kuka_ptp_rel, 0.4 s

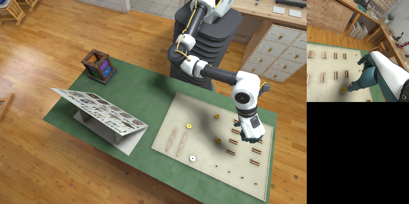R joints 12 66 95 51 -68 26, 480 -569 186, 1 1 -100, 94 -34 0, 47, tips 15 4 127, 15 88 126, 7 44 74, -10 40 66, -22 39 60. Torso joints 352. Base. Camera 320 -941 823, -33 34 -88, 77 64 -4

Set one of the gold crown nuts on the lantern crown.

PTP_REL {A1 -4.90, A2 -1.18, A3 1.46, A4 -9.24, A5 -0.74, A6 14.58}
GRIP(30.7)
SET_thumb({thumb_x 0.2, thumb_y 11.8, thumb_z 0.2})
SET_index({index_x -0.1, index_y -10.3, index_z 0.0})
